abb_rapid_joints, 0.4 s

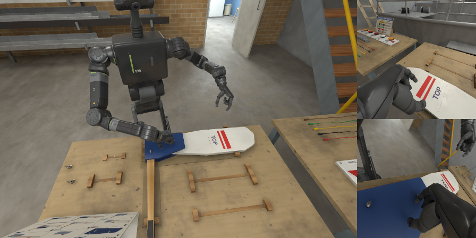R joints 44 16 -60 81 77 -78 -64, 385 20 75, 0 -1 -100, -40 92 -1, 25, tips 15 18 124, 15 72 125, 7 43 74, -10 40 66, -22 39 60. L joints -41 43 40 132 51 -55 59, 327 411 214, 37 -46 -81, -77 -64 1, 32, tips 15 -14 124, 15 -79 125, 6 -44 75, -10 -41 66, -21 -39 60. Torso joints 364. Base. Camera 968 -92 863, -68 23 -70, 32 95 0
T_ROB_R: MoveAbsJ [44.2,16.0,-59.5,81.4,77.3,-77.6,-64.5], vmax, fine, tool0;
T_ROB_R: g_MoveTo 24.7;
T_ROB_R: Set_thumb [15.4,18.0,124.4];
T_ROB_R: Set_index [14.9,72.1,125.5];
T_ROB_R: Set_middle [6.6,43.3,74.1];
T_ROB_R: Set_ring [-10.2,40.5,66.2];
T_ROB_R: Set_little [-21.6,39.2,59.8];
T_ROB_L: MoveAbsJ [-40.8,43.1,40.4,131.7,50.9,-55.3,59.4], vmax, fine, tool0;
T_ROB_L: g_MoveTo 32.4;
T_ROB_L: Set_thumb [15.1,-14.1,124.4];
T_ROB_L: Set_index [15.1,-79.4,125.5];
T_ROB_L: Set_middle [6.2,-43.6,74.5];
T_ROB_L: Set_ring [-9.9,-40.7,66.3];
T_ROB_L: Set_little [-21.3,-39.1,59.6];
Set_torso [364.3];
Set_base [0.0,0.0,0.0];

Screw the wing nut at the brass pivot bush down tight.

T_ROB_R: MoveAbsJ [48.3,9.5,-62.7,76.1,80.4,-82.9,-72.8], vmax, fine, tool0;
T_ROB_R: g_MoveTo 25.8;
T_ROB_R: Set_thumb [15.5,18.1,124.4];
T_ROB_R: Set_index [15.2,75.0,125.5];
T_ROB_R: Set_middle [6.6,43.9,73.5];
T_ROB_R: Set_ring [-10.2,40.5,66.4];
T_ROB_R: Set_little [-21.3,39.2,59.8];
T_ROB_L: MoveAbsJ [-40.8,43.1,40.3,131.5,50.8,-55.1,59.3], vmax, fine, tool0;
T_ROB_L: g_MoveTo 32.1;
T_ROB_L: Set_thumb [15.6,-14.2,124.5];
T_ROB_L: Set_index [15.1,-79.3,125.5];
T_ROB_L: Set_middle [6.2,-43.6,74.8];
T_ROB_L: Set_ring [-10.0,-40.7,66.4];
T_ROB_L: Set_little [-20.7,-39.1,59.5];
Set_torso [365.5];
Set_base [-0.1,0.1,0.0];
